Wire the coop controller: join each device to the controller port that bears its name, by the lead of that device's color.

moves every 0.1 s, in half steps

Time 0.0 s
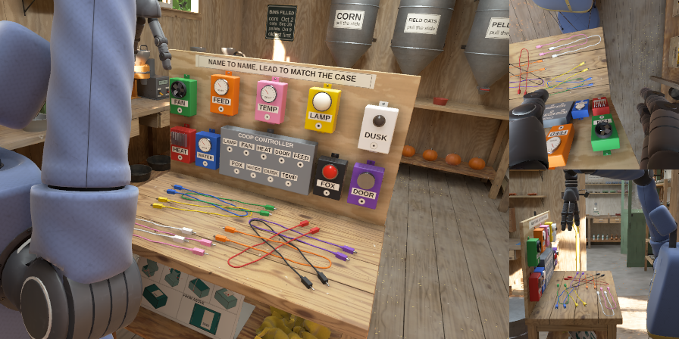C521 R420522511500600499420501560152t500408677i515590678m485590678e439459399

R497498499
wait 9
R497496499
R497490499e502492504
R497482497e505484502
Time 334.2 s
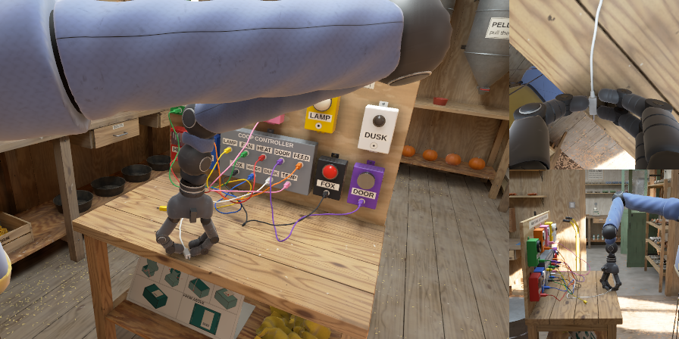C521 R465632434493600505595505532011t500481659i515515660m485515660e547495373

Rt500498500i500495500m500500499
Ri500495500m500501500
Ri500495500
Rt500505498i500498499m500496499
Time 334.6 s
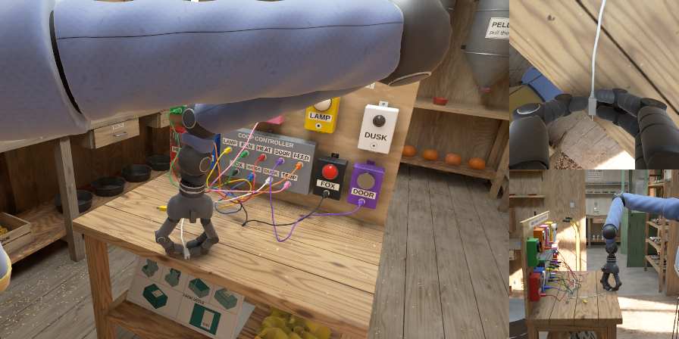C521 R465632434493600505595505532010t500479659i515509660m485515660e547495373

Rt500513494i500494496m500490496
Rt500519489i500489492m500485492
Rt500516491i500488492m500487493
Rt500516491i500486492m500486493
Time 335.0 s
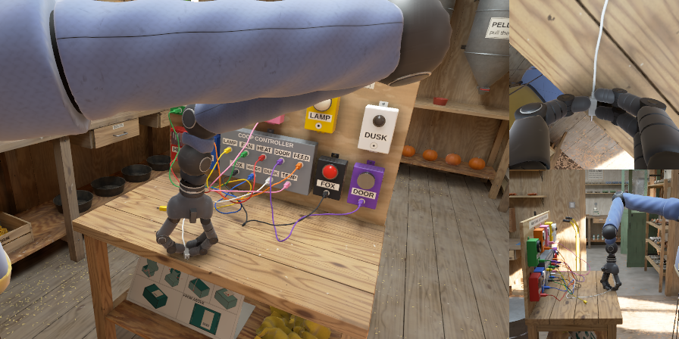C521 R465632434493600505595505532005t500483658i515509660m485512660e547495373

hold
Ri500486491
hold
Rt500512493i500489493m500490494
Rt500504498i500496498m500496498
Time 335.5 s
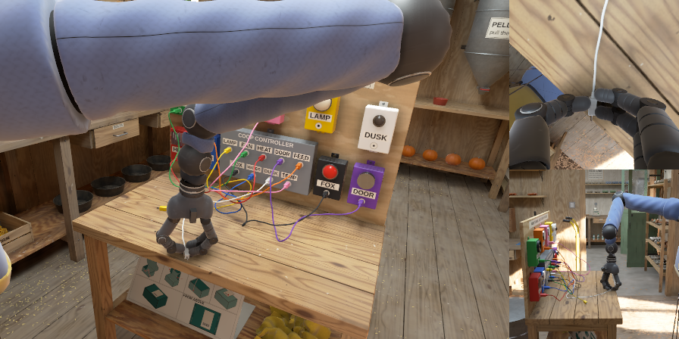C521 R465632434493600505595505532005t500483658i515509660m485512660e547495373

Rt500499500i500501500m500501500
Rt500498500i500502500m500502500
Rt500496500i500504500m500503500
Rt500496500i500505500m500504500
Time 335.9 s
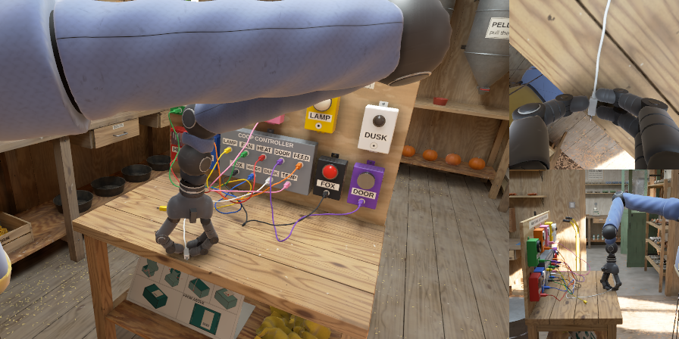C521 R465632434493600505595505532011t500480658i515512660m485515660e547495373

Rt500494500i500510500m500506500
Rt500498500
hold
Ri500502500
Rt500501500
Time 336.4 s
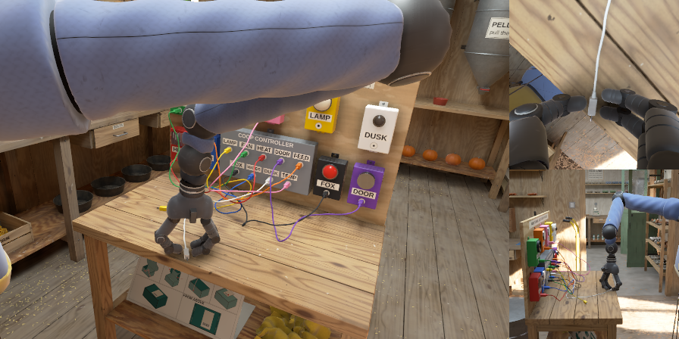C521 R465632434493600505595505532020t500478658i515520660m485520660e547495373

R497496499
hold
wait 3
R496498500495500498500
R496498500489500494500
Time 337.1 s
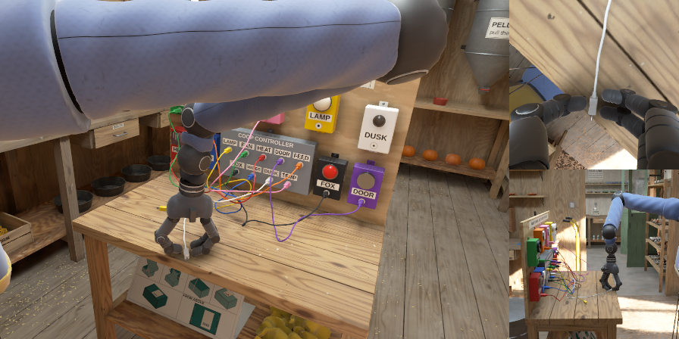C521 R464632433494600502595505532020t500478658i515520660m485520660e546495374

R496498502485500491500
R496498500480500489500
R497500497477500488500
R497500497476500486500
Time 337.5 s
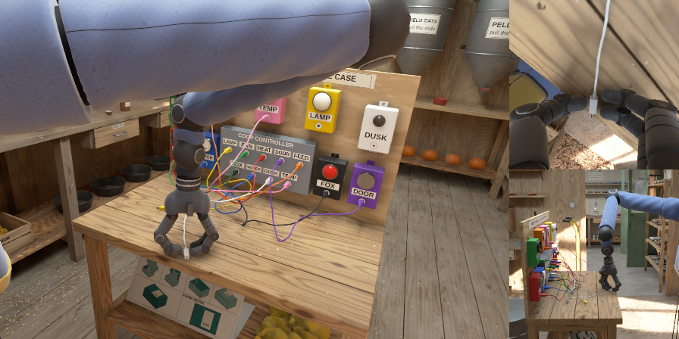C521 R465632433502599487595503531020t500478658i515520660m485520660e540492389

R496502495479500487500
R497502497483500490500
R497502497487500495500
R498502496489500496500
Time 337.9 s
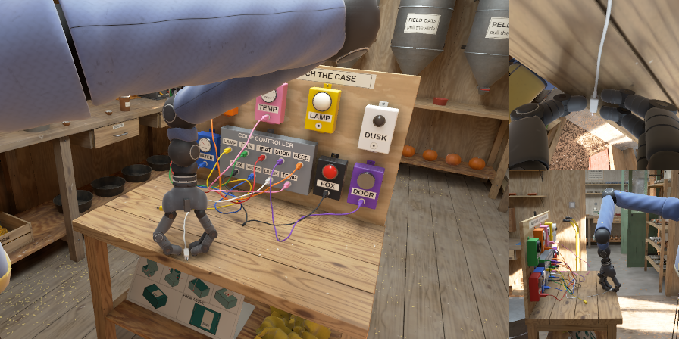C521 R465632432507597476595500531020t500478658i515519658m485520660e533490400

Ri500502502
R497502497
Ri500503503
hold
Rt500504500i500499503m500496500
R498506496t500505500i500497502m500495500
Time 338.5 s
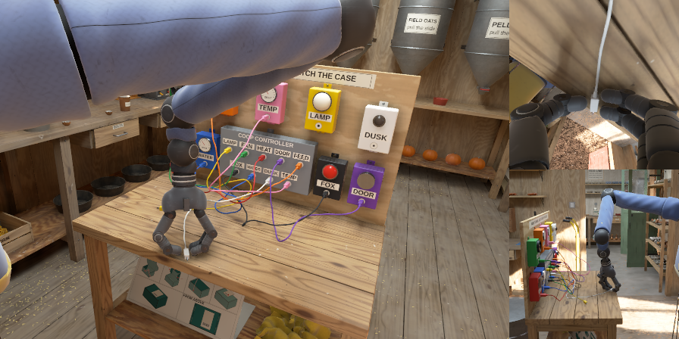C521 R465632432508596474595500531019t500479658i515519658m485520660e531490403

R498508495498502501500t500505500m500495500
Rt500504500i500497502m500495500
R496508495t500503500i500498502m500495500
Rt500498500i500498502m500500499
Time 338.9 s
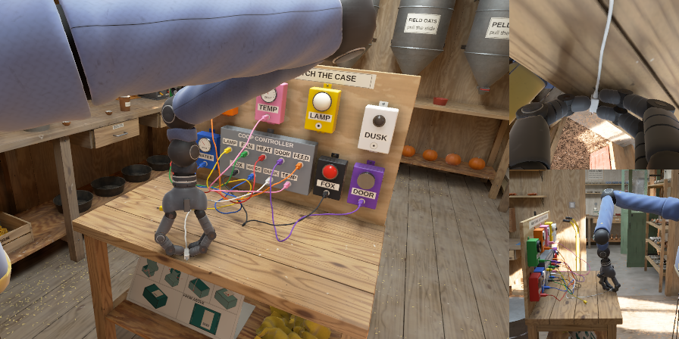C521 R465632432508596474595500530010t500483659i515516658m485515660e532491402

hold
Ri500498503
hold
Rm500500501
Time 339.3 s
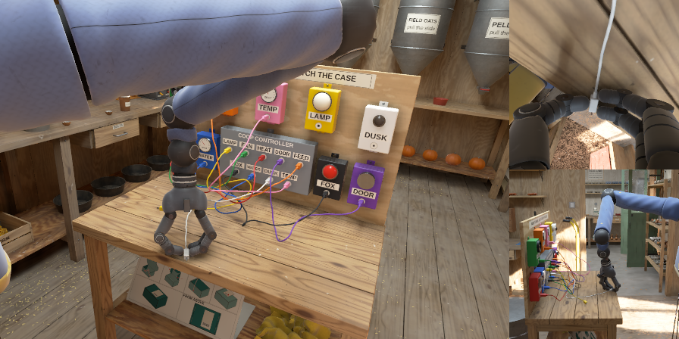C521 R465632432508596474596500530011t500481658i515515657m485515659e532491402

Rt500504498i500500501m500498499
Rt500512494i500495499m500492496
Rt500518490i500490496m500486493
Rt500517490i500487495m500486492
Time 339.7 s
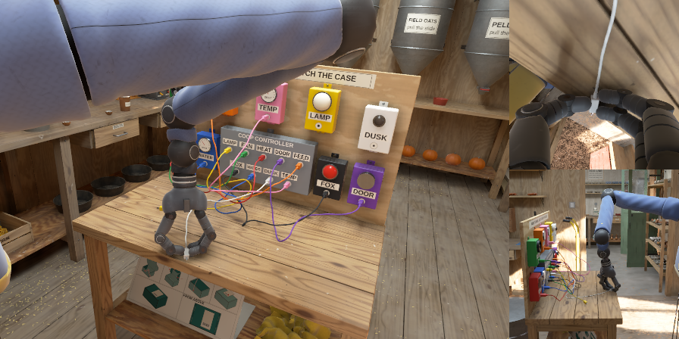C521 R465632432508596474596500530007t500485657i515515657m485514659e532491402

Rm500485493
R496502495i500486495
R498488496t500517489
R500470496498502501500m500485492e501478488
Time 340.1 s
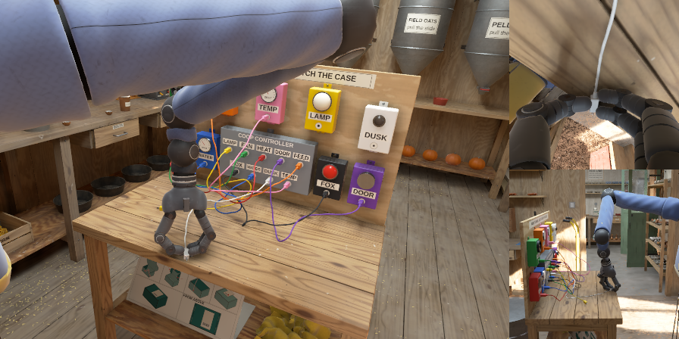C521 R465631432508596474595500530007t500485658i515514658m485514660e532490402

R501450497498512501500t500516490i500488494m500486493
R504434500500524500500t500513492i500491495m500489494
R510420498499542498500t500512492
R516410497497558499500t500514491i500490494m500488494
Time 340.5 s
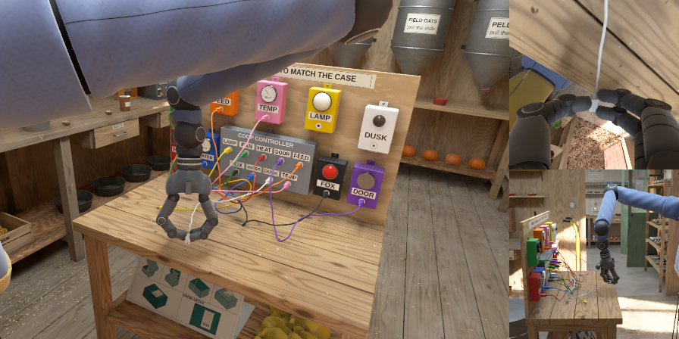C521 R466618431503596473599500511006t500485658i515514659m485513660e535482393

R528406494498566501500t500515490i500488493m500487493e536464405
R538406492498568501500t500517488i500487492m500485492e539466391
R549414487498568501500e538478384
R561422484496570502500t500519488i500485492m500484492e539492375
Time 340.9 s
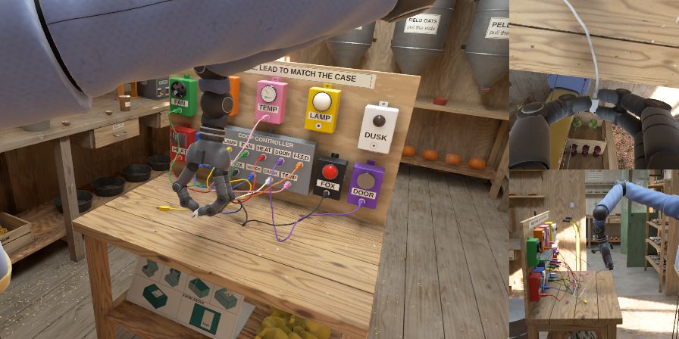C521 R473600430491596474594500466006t500485658i515514659m485513660e543474370

R571430482498570501500e534500371
R579440476497568499500e530508371
R583448474497568499500e524514373
R586454477498568501500e518522378
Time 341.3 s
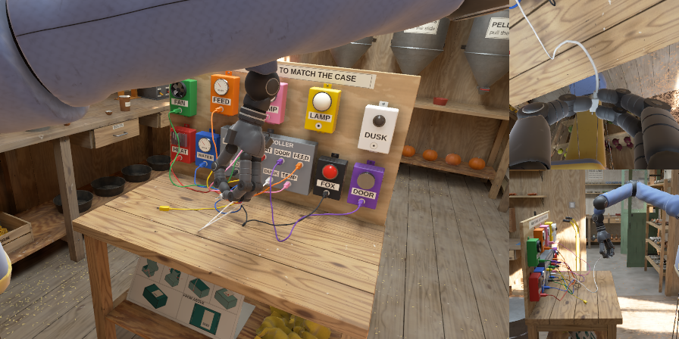C521 R492585425477596483558500418006t500485659i515514659m485514660e550475340

R588460481498568501500e512526390
R589462484497570499500e507526398
R590462491499568498500e502524411
R591462497499566498500e500520426
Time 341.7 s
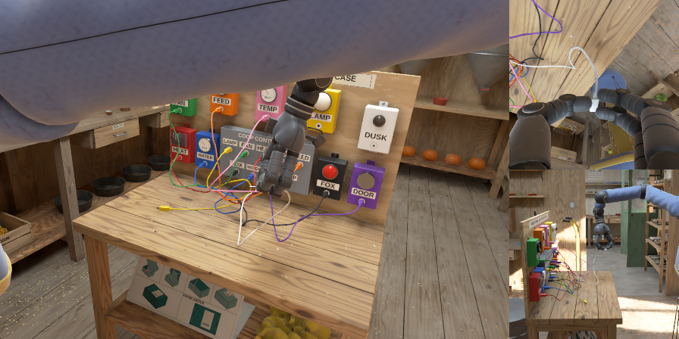C521 R510577422471595495514499401006t500485659i515514659m485514660e551480317

R591464503499568498500i500484490e494502437
R592466509499568498500e493498446
R590468515499568498500e496508462
R590470521499570498500e499512472
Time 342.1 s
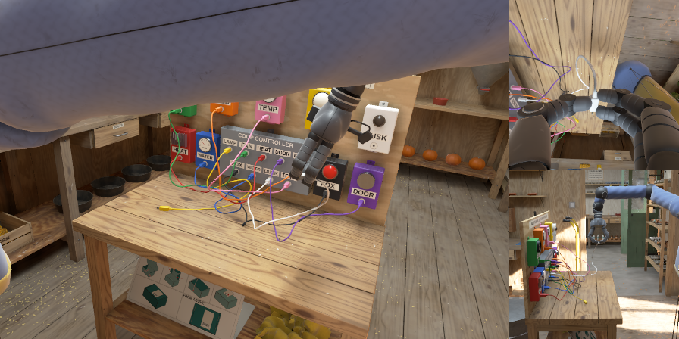C521 R534569424473595512456498410006t500485659i515514659m485513660e550481305

R588472526499568498500e500512480
R586472530501568497500e500506489
R584474535501568497500
R581476540501568497500
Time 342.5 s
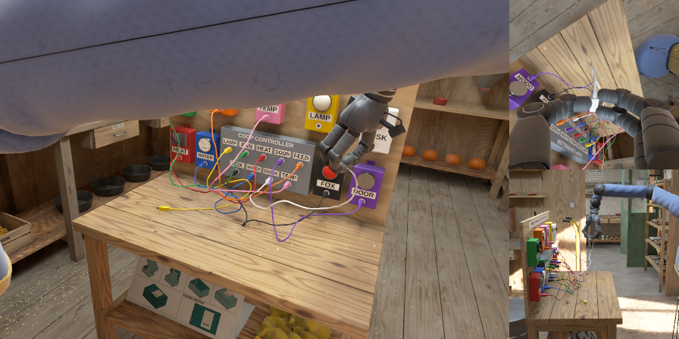C521 R554564431482596524417498445006t500485659i515514659m485513660e550482303

R578482548501570497500
R573488560501570497500e504490542
R559498572501568497500e504484562
R544508583500568496500e505488575
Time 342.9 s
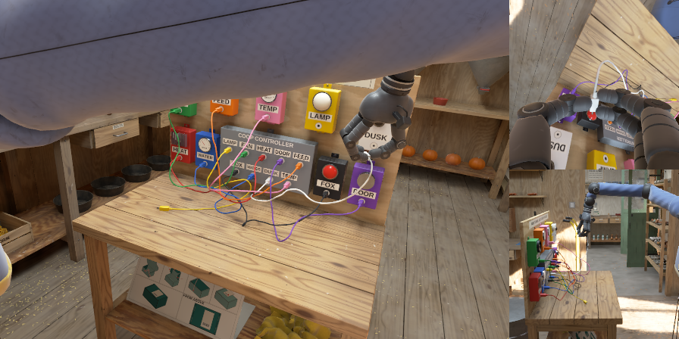C521 R571562444497596529400498495006t500485659i515514659m485513660e551479312

R536514591500568496500e504492592
R531516594500560496500e501492600
R527518584501536497500e499496595
R524516573
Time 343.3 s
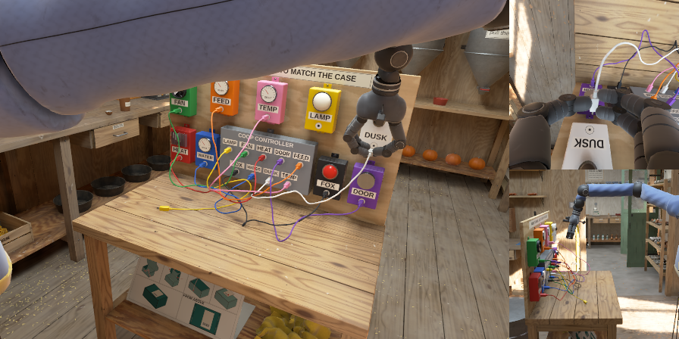C521 R579565461509596527406499535006t500485659i515514659m485513660e551477333

R518512555
R511506539
R502502519t500517489m500486493
Rt500515490i500486491m500487494
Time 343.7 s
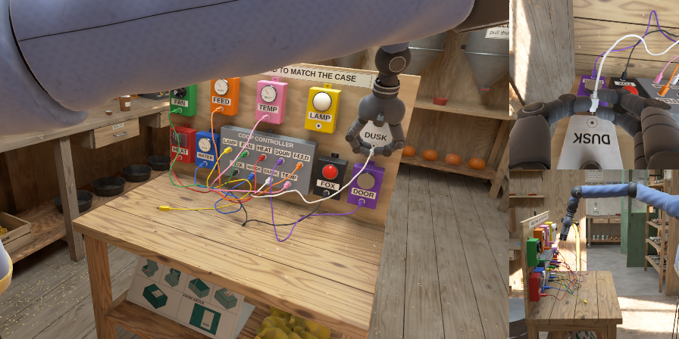C521 R584568472510596527407499537006t500485659i515514659m485513660e550477342

R494496501501500497500t500513492i500488492m500489495
hold
R496496500
hold
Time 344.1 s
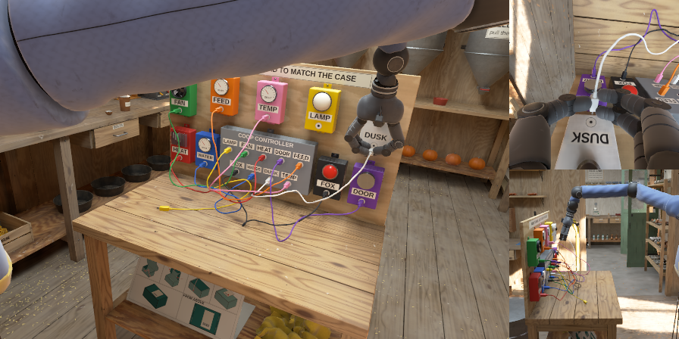C521 R583568472511595528407500537006t500485659i515514659m485513660e550477342

hold
hold
R497494499
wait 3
R497494503
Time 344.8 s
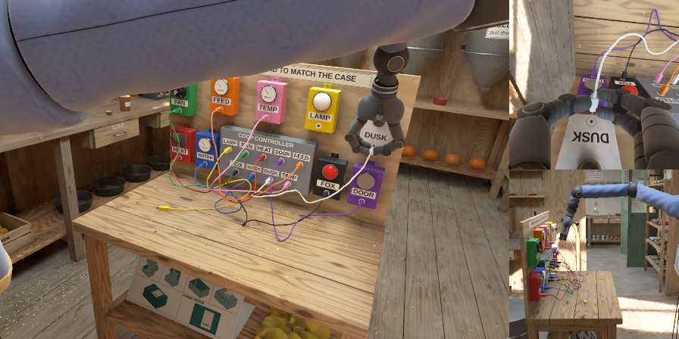C521 R584568472511595528407500537006t500485659i515514659m485513660e550477342

R501492508
R502490510502498499500
R500492511i500487491m500490496
R501494508
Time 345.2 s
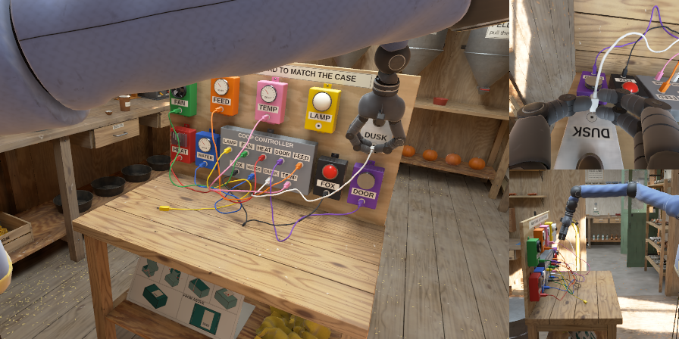C521 R585567474511595528407500536006t500485659i515514659m485513661e550477344

R501494508
R501496506
R499496507
R499496507
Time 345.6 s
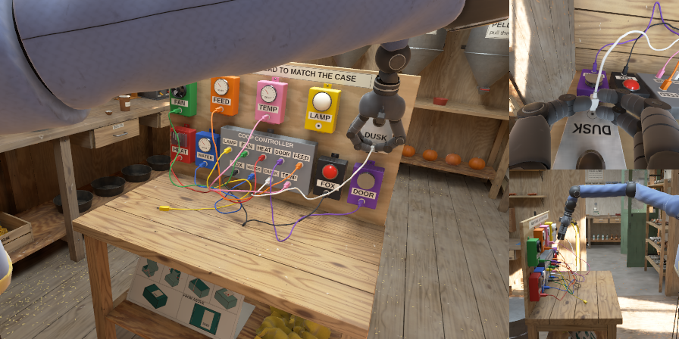C521 R586567476511595528407500536006t500485659i515514659m485513661e550477346

R500496509t500514491i500486490m500489494
Rt500516490i500485489m500488493
Rt500517489i500483489m500486493
Rt500518488i500483489m500485492
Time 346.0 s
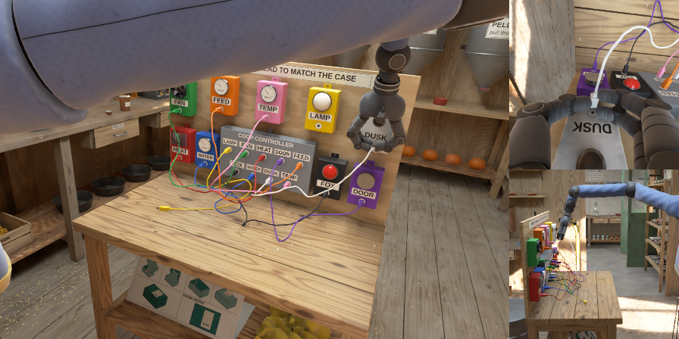C521 R586567477511595528407500536006t500485659i515514658m485513661e549477347

hold
hold
R497496503
R500496509
R501496513
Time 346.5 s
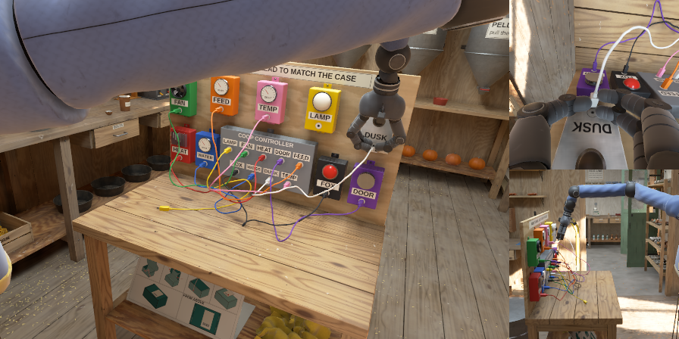C521 R586567477511595528407500536006t500485659i515514658m485513661e549477347

R497498497
R493498490t500517489i500479487m500493495
hold
hold
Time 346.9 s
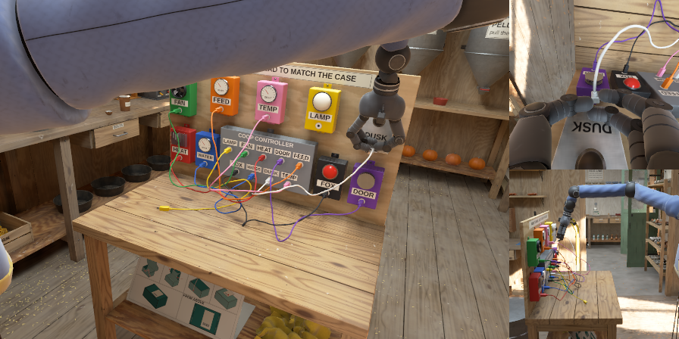C521 R586567477511595529407500536000t500487659i515515659m485501655e550477347

hold
Rt500518489i500478487m500495497
Rt500516490i500479488m500496498
Rt500513492i500481489m500498499
R496496500t500509495i500484491m500501501
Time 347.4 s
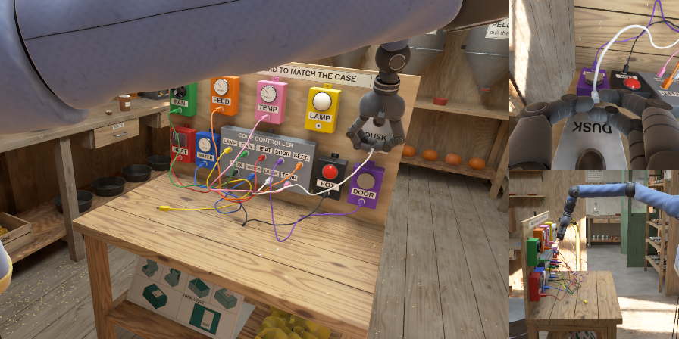C521 R586567477511595529407500536000t500488659i515516659m485501656e550477347

R496496502t500507496i500485492m500502501
R498496505
R500496509t500508495
R500496511
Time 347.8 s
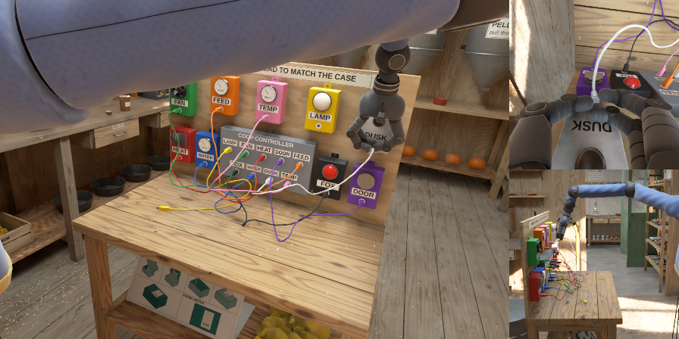C521 R586567478511595529407500536000t500487660i515515659m485502657e549477348

R501496508
R501494508
Rt500511493i500484490m500499499
Rt500513492i500482489m500497499
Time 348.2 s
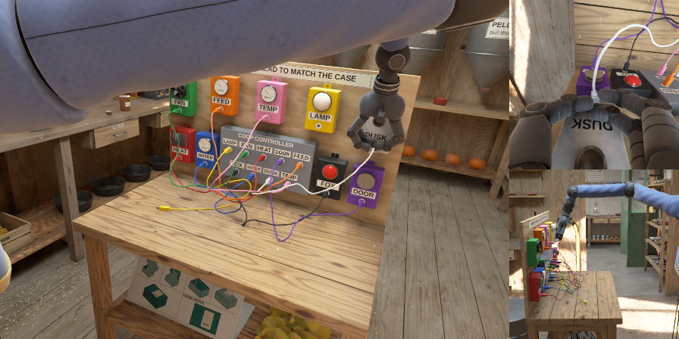C521 R587567479511595529407500536000t500488660i515515659m485503656e549477349

R501496506t500514490i500481488m500495498
R501494506t500516489i500479487m500494497
Rt500518487i500477485m500493497
R504494509m500494497
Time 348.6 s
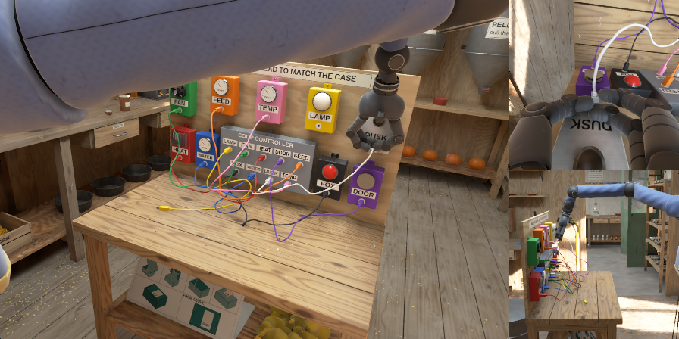C521 R586567479511595529407500536000t500488660i515515660m485502656e549477350

R506494513t500519487
Rt500520485i500481491m500493496
hold
hold
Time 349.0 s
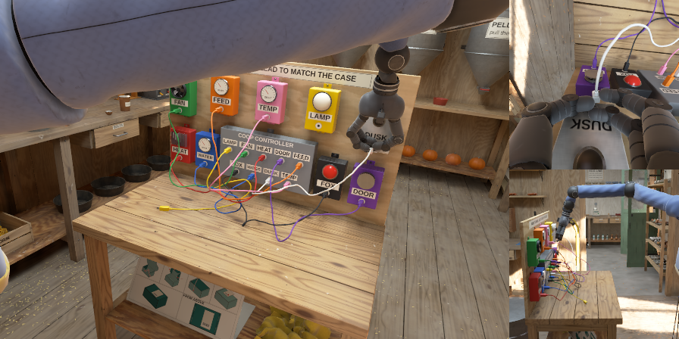C521 R586567479511595529407500536000t500489660i515517661m485502656e549478350

hold
R501494502
R496494491
R491494484i500478489m500492495
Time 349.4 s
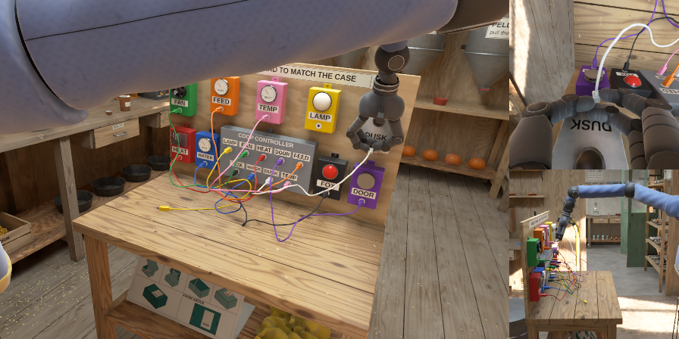C521 R586567479511595529407500536000t500489660i515517661m485501656e549478348

R490494483
R492492486t500517488i500481491m500495497
Rt500513491i500484493m500497499
R495496498t500510493i500486495m500500501
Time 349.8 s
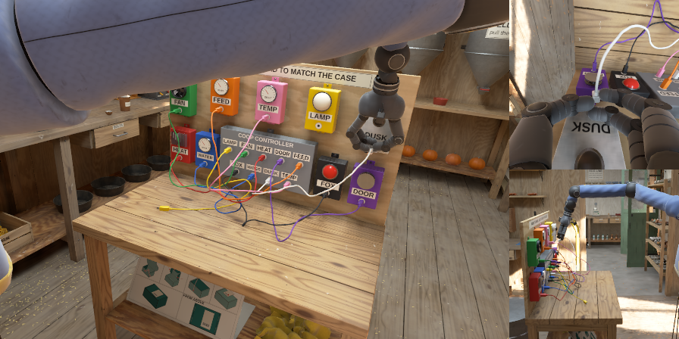C521 R585566477511595529407500536000t500489660i515516661m485501656e550478346

Ri500487495
hold
hold
R498494501504504498500
